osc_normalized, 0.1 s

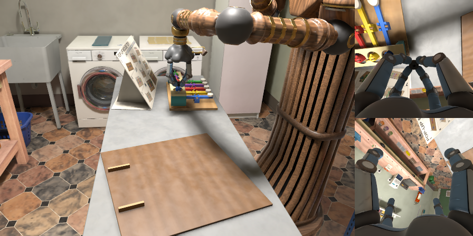R 774 -205 614, 57 3 -82, -1 100 3, 195, tips 0 -110 179, 109 0 179, 0 109 179, -109 0 179. L 575 -96 162, 0 1 -100, -48 88 1, 22, tips 0 21 177, 21 0 176, 0 -21 176, -21 0 176. Base. Camera 897 1077 611, -23 -85 -46, -97 25 3

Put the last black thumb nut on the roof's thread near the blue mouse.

[0.000, 0.000, 0.000, 0.000, 0.000, 0.000, -1.00, 0.000, 0.000, 0.000, 0.000, 0.000, 0.000, 0.000, 0.000, 0.000, 0.000, 0.000, 0.000, -0.024, -0.076, -0.006, -0.007, 0.001, 0.047, 0.92, 0.000, 0.000, 0.000, 0.000, 0.000, 0.000, 0.000, 0.000, 0.000, 0.000, 0.000, 0.000, 0.000, 0.000, 0.000]
